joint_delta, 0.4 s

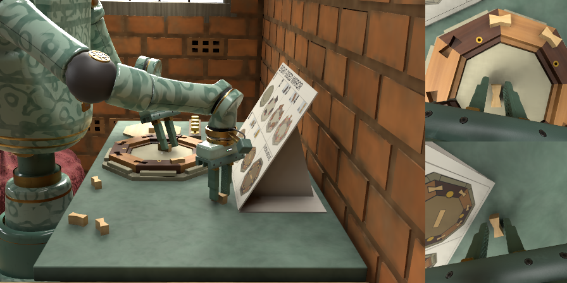R joints 66 31 -81 74 95 -93 -72, 523 -203 843, 0 0 -100, -60 -80 0, 27. L joints 18 22 -49 123 53 -111 59, 357 63 865, 33 -23 -92, -56 -83 1, 26. Torso joints 377. Base. Camera 611 -1245 1284, -10 95 -29, 99 11 2

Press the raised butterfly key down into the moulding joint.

L504497504507512483508529 B500500500
